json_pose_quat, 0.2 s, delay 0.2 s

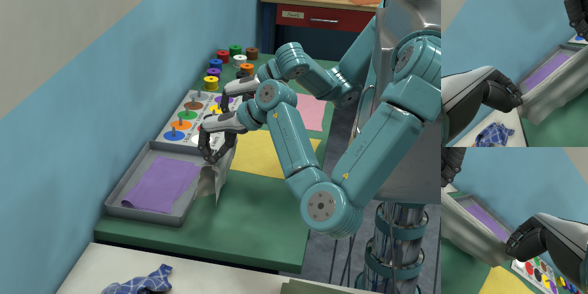R 444 -67 174, 19 -2 -98, 98 -7 19, 0, tips 15 35 123, 21 50 123, 3 46 124. L 457 125 175, 19 -1 -98, -98 6 -19, 0, tips 16 -40 123, 21 -53 125, 4 -42 123. Base. Camera 229 1361 917, 15 -86 -49, -98 -18 2
{"right": {"position": [0.444, -0.067, 0.174], "rotation": [0.073, 0.728, 0.679, 0.063], "gripper": 0.000, "thumb": [0.015, 0.035, 0.123], "index": [0.021, 0.050, 0.123], "middle": [0.003, 0.046, 0.124]}, "left": {"position": [0.457, 0.125, 0.175], "rotation": [0.065, -0.682, 0.725, -0.069], "gripper": 0.000, "thumb": [0.016, -0.040, 0.123], "index": [0.021, -0.053, 0.125], "middle": [0.004, -0.042, 0.123]}, "base": [0.000, 0.000, 0.000]}

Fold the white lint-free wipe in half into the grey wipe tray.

{"right": {"position": [0.498, -0.076, 0.176], "rotation": [0.098, 0.723, 0.678, 0.090], "thumb": [0.017, 0.050, 0.118], "index": [0.020, 0.043, 0.121], "middle": [0.005, 0.042, 0.122]}, "left": {"position": [0.510, 0.116, 0.176], "rotation": [0.093, -0.679, 0.722, -0.096], "thumb": [0.017, -0.052, 0.118], "index": [0.020, -0.044, 0.121], "middle": [0.005, -0.042, 0.122]}}
